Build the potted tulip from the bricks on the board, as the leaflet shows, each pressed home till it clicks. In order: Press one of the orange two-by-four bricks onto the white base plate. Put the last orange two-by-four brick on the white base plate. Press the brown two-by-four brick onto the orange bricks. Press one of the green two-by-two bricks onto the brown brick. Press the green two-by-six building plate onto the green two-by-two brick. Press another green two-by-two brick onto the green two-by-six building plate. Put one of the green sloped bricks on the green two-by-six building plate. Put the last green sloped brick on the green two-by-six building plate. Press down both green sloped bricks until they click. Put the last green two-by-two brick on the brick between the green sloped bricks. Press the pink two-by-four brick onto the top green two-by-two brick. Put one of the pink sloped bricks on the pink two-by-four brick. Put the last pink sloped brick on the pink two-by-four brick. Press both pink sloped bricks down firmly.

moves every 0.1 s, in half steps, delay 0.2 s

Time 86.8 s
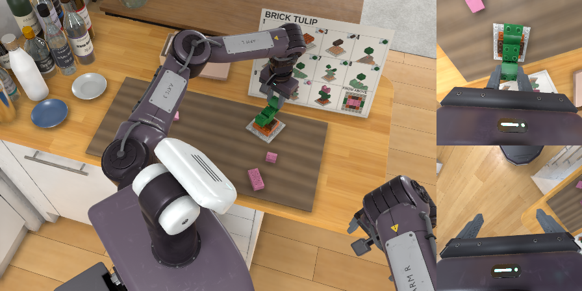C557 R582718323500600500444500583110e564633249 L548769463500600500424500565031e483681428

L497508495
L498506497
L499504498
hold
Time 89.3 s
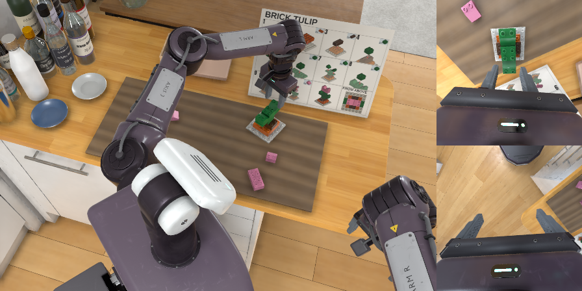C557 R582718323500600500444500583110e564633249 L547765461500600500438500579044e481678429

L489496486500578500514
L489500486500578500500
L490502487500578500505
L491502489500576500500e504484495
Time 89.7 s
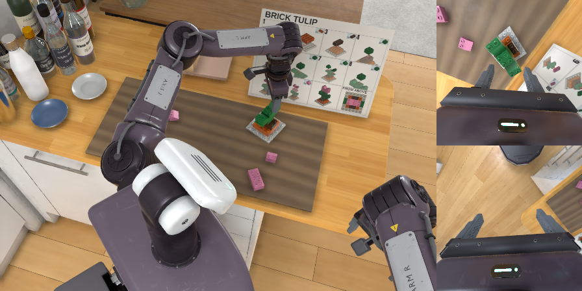C557 R582718323500600500444500583110e564633249 L545764459500600500493500600060e479674429

L490504487500572500503e503492498
L493504488500564500500e498504501
L492510491500544500500
L496518493
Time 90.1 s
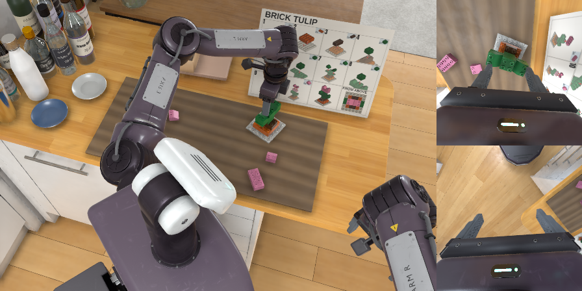C557 R582718323500600500444500583110e564633249 L543765457500600500549500587068e477671429

L498522497500504500500
L499520498
L499520498e511522503
L499532498e509528504
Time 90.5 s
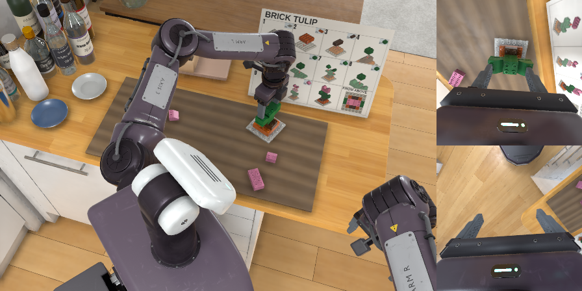C557 R582718323500600500444500583110e564633249 L542768456500600500565500576068e476673429

L499536498e511526503
Le508520502
L499524498
L499508498
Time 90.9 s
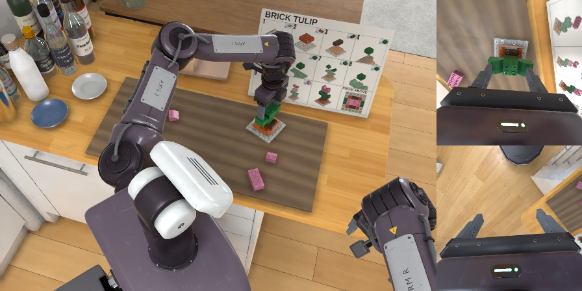C557 R581718322500600500444500583110e564633249 L542769456501600500565499576068e477676430

L499500498
L499500498
hold
hold
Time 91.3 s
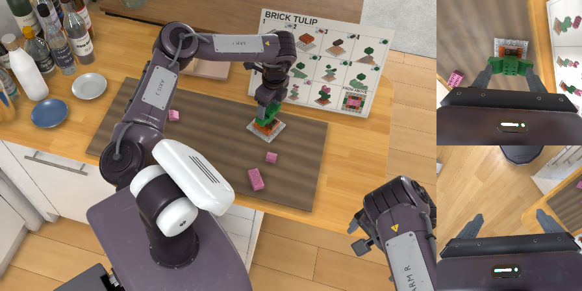C557 R582718323500600500444500583110e564633249 L542769456500600500565500576068e477676430

hold
L496488498
L493478497500498500503
L471478495502500499503
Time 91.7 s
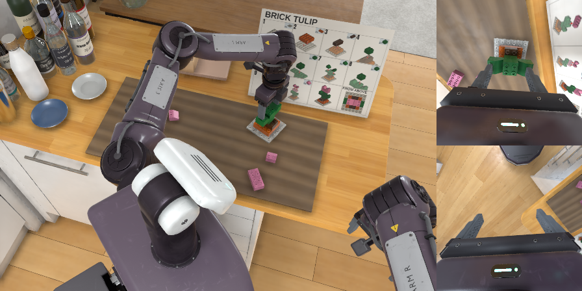C557 R582718323500600500444500583110e564633249 L542769456500600500566500576068e476676430

L440486495500502500496
L409496493500502500500
L386508491500502500493
L377520492e392518501
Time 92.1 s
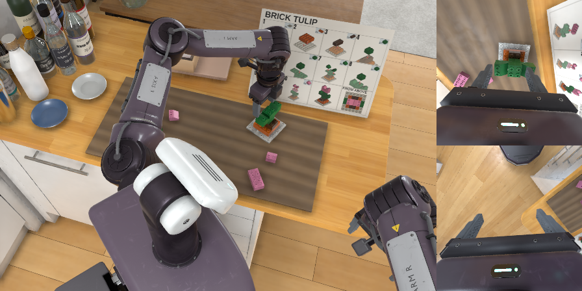C557 R582718323500600500444500583110e564633249 L536766456500600500566500575068e468674431

L380530493500502500500e394526493
L380538490
L382538489500502500495
L382530489498504501500
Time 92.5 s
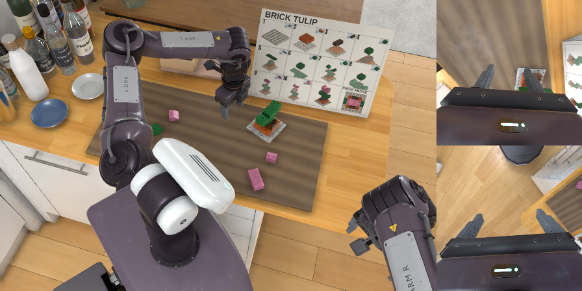C557 R581718323500600500444500583110e564633249 L510770455501600500567499574061e443678432

L380522490501504502497
Re501500506 L379516491501502502500e407550445
L380512490e415524440
L374508491499502503500e422504436
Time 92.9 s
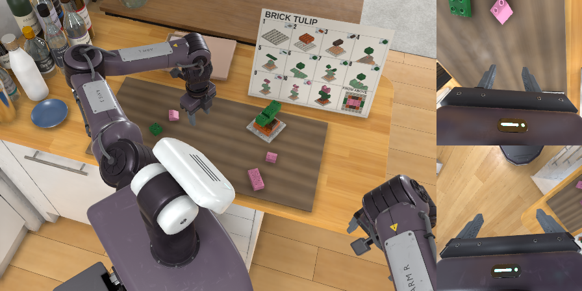C557 R582718323500600500444500583110e564633249 L484777454501600500569499573053e418692424

L389504492500502500497e438490442
L416504494500502500507e459484457
L440504495e473482472
L470502497
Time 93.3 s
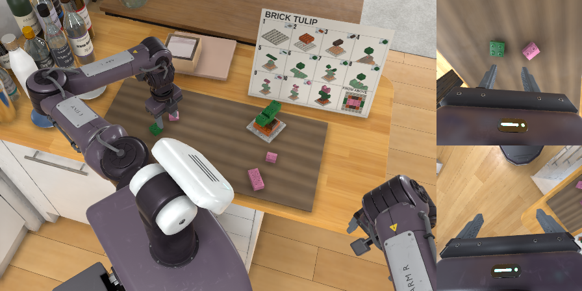C557 R582718323500600500444500583110e564633249 L458779452500600500569500572050e401694410

hold
hold
L500498496
hold
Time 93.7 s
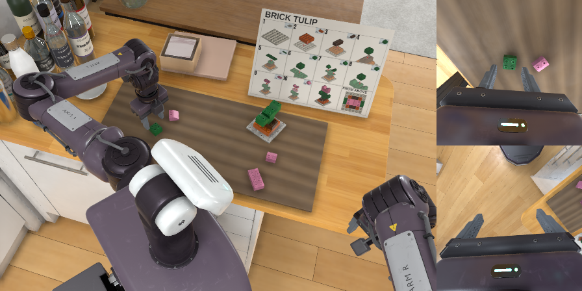C557 R582718323500600500444500583110e564633249 L450780452500600500570500571050e397692406

hold
hold
hold
hold
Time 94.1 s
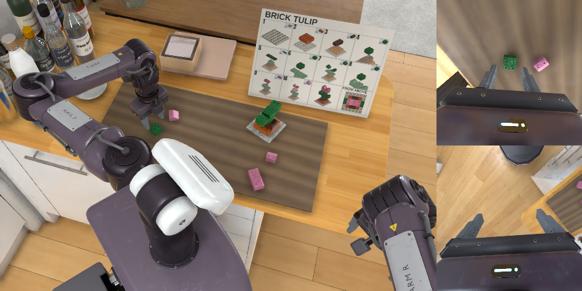C557 R582718323500600500444500583110e564633249 L450780452500600500570500572050e397692406

hold
L500514500501504502500e508492509
L500530500503506501500e512486511
L499538498e513490513
L501536497500502500500
L500528496
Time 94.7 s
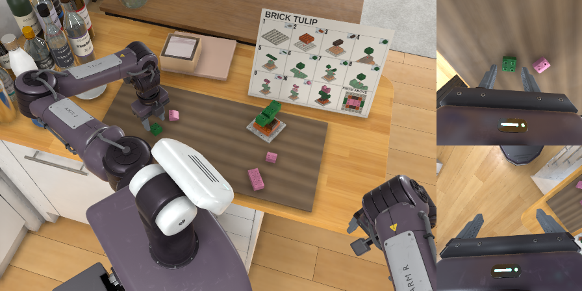C557 R582718323500600500444500583110e564633249 L450784453500600500572500570050e398690407

L498518497500500500470
L498510497
hold
L501498497502500499500
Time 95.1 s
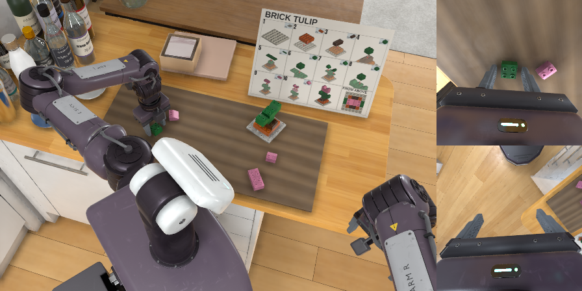C557 R582718323500600500444500583110e564633249 L450790453499600500572500569050e400690409

hold
hold
L499494498
L499476498
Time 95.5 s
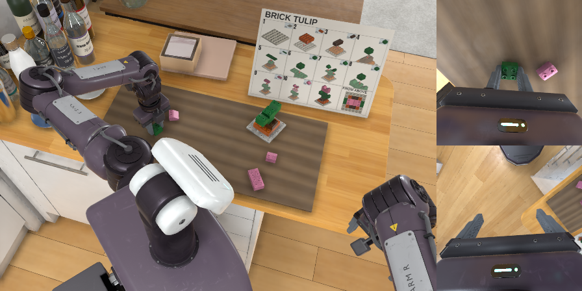C557 R582718323500600500444500583110e564633249 L450791453500600501572500569030e400690409

L505458497
L528456496
L557464500500498500500
L589470503
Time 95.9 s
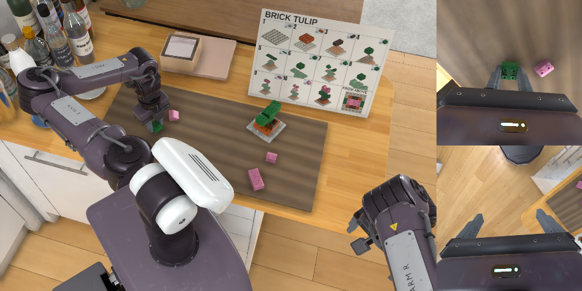C557 R582718323500600500444500583110e564633249 L451786453500600501572499569030e399689408

L612472505498496501500
L621474505
L621476505500496500500
L618472504
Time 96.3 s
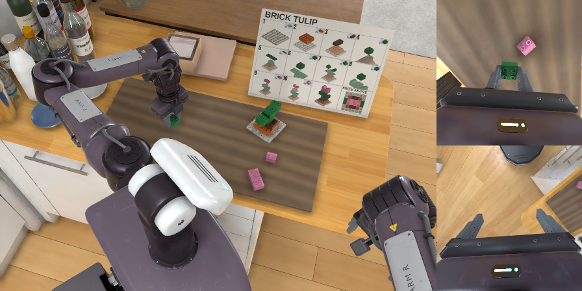C557 R582718323500600500444500583110e564633249 L469779453500600500571500571030e409690417

L619470501502498499500
Re499500503 L619464501502496499500e608482541
L620460503e615464532
L622456506502496499500e620450522
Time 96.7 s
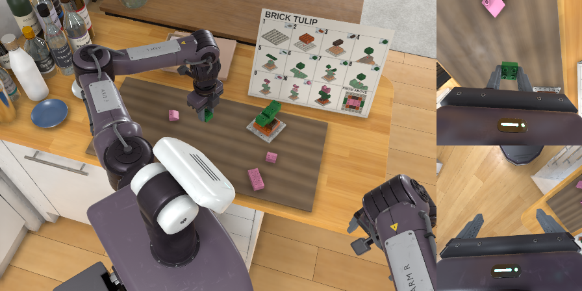C557 R582718323500600500444500583110e564633249 L496774455500600500569500572030e429692429

L619466501500496500500e624446510
L614474504e623446496
L604484504502498499500e619460487
L582490503502496499500
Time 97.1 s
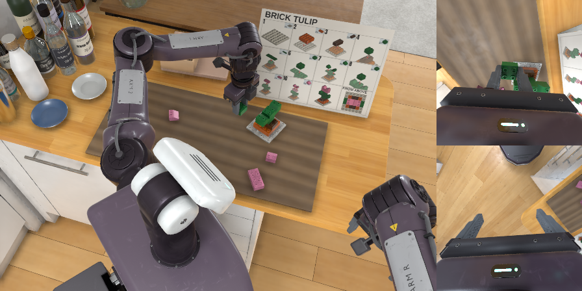C557 R582718323500600500444500583110e564633249 L523766456500600500567500574030e454682434

L558496499
L529500498
hold
hold
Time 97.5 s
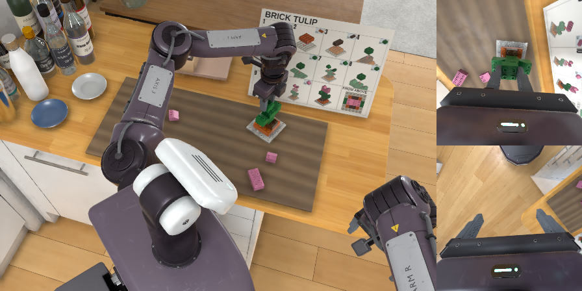C557 R582718323500600500444500583110e564633249 L542764456500600501565500576030e474677431

hold
hold
hold
L498508497498500501500
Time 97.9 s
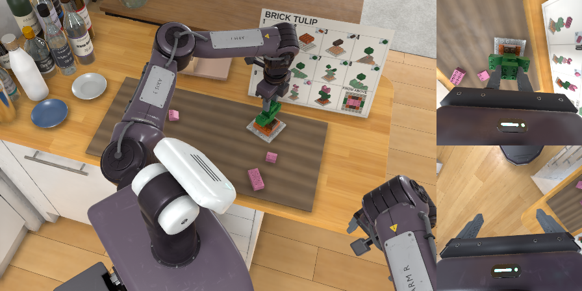C557 R582718323500600500444500583110e564633249 L543764456500600501565499576030e475677430

L496516498
L496514498
L498508497
L500504496
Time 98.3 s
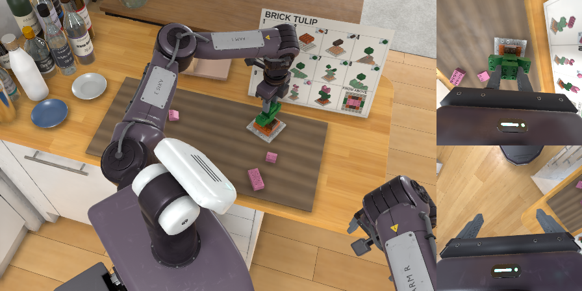C557 R582718323500600500444500583110e564633249 L543766456500600500565501576030e476678430

hold
L499500498
L497502499
L496506498
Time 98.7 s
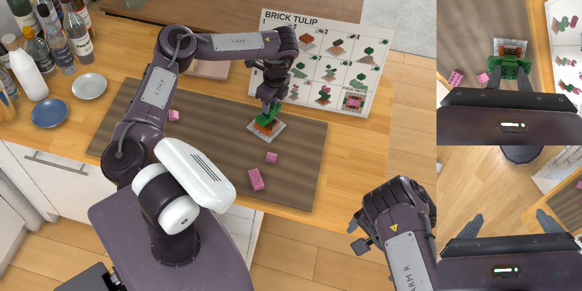C557 R582718323500600500444500583110e564633249 L543767456500600500565500576030e476679430

L498512497
L498516497
L498516497
hold
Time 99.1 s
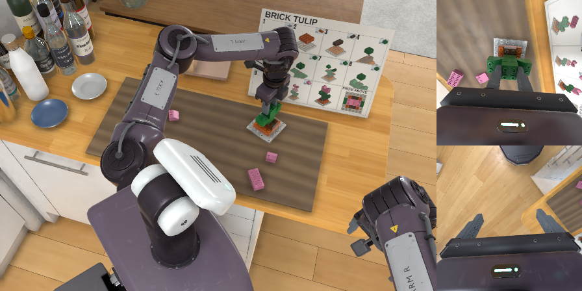C557 R582718323500600500444500583110e564633249 L543768456500600500565500576030e476679431

hold
L496506498
L496500498
hold
hold
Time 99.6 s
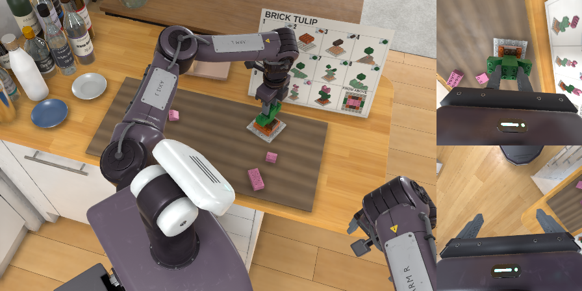C557 R582718323500600500444500583110e564633249 L543768456500600500565500576030e476679430

L498498497
hold
L498498497500500500514
L498498497500500500513
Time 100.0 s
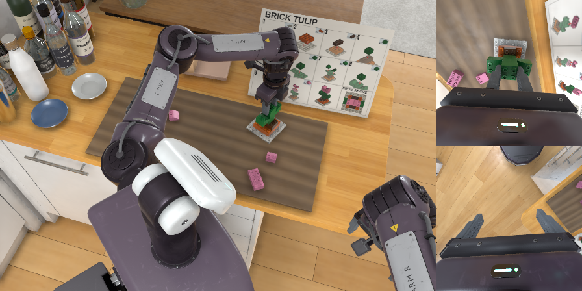C557 R582718323500600500444500583110e564633249 L543768456499600500565500576030e476679431

hold
hold
hold
hold
L499498498
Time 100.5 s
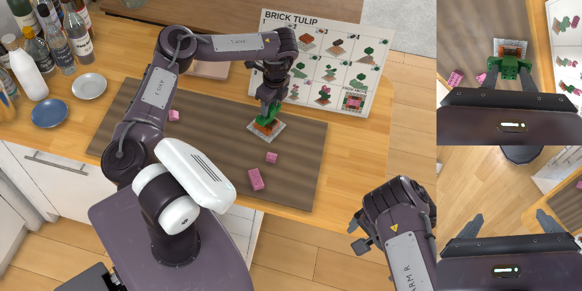C557 R582718323500600500444500583110e564633249 L543768456499600500565500576043e476679431

L499482498
L498460497500500500506e506476494
L495456477500488500500e492470495
L489470448500472500515e483476499
L481492417500456500500e472488504
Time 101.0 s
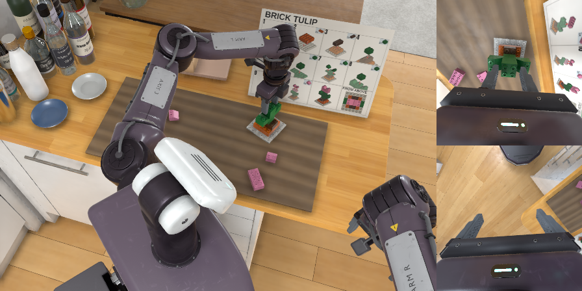C557 R582718323500600500444500583110e564633249 L543765457500600500565501576043e476677430

L476504394500442500521e467492504
L473518382500434500500e474500504
L473530378500432500509e484512505
L475544381500436500500e499524506
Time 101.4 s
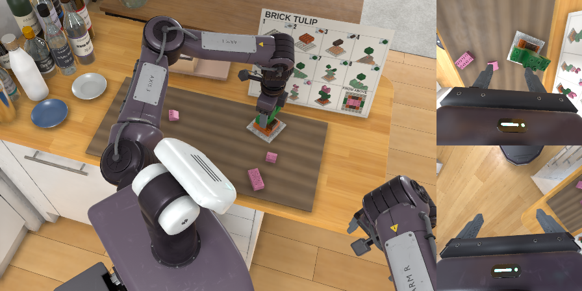C557 R582718323500600500444500583110e564633249 L539762440500600500539500592068e468673431

L475558388498438501504e510530505
L480562408498448501500
L485558431500460500500
L491538459499476498500
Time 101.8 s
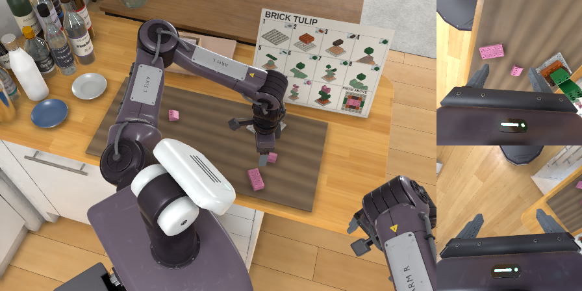C557 R582718323500600500444500583110e564633249 L533771415500600500490500600081e466677432

L494514483
hold
hold
hold
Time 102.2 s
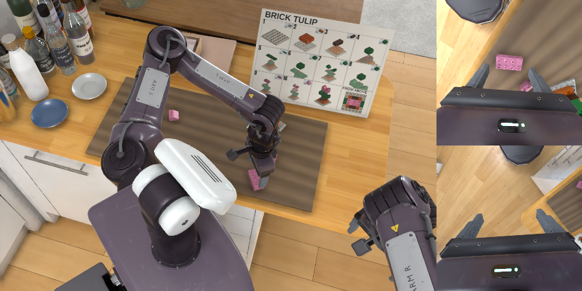C557 R582718323500600500444500583110e564633249 L531780405500600500471500596081e469682432

hold
hold
L500498500
hold
hold
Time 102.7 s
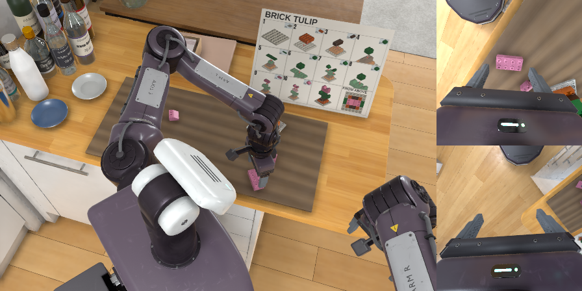C557 R582718323500600500444500583110e564633249 L531780405500600500471500596081e469682433

L499514498
L499532498501502502500
L499538498
L499536498
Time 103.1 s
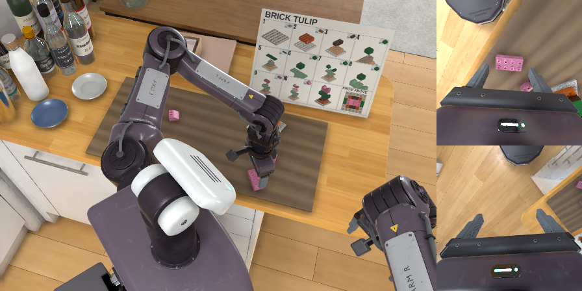C557 R582718323500600500444500583110e564633249 L531782405500600500472500596081e469682433

L499530498
L496520498500500500470
L498510497
L499502498
